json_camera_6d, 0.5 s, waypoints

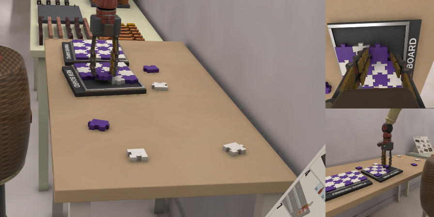R -197 -130 1798, -9 92 39, -94 5 -34, 51. Base. Camera 659, 9 -92 -39
{"arm": {"position": [-0.197, -0.130, 1.798], "rotation": [0.335, 0.395, -0.855, -0.938, 0.054, -0.342], "gripper": 0.051}, "base": [0.000, 0.000, 0.000]}

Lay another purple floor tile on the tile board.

{"arm": {"position": [-0.198, -0.122, 1.802], "rotation": [0.335, 0.395, -0.855, -0.938, 0.054, -0.342], "gripper": 0.047}, "base": [0.000, 0.000, 0.000]}
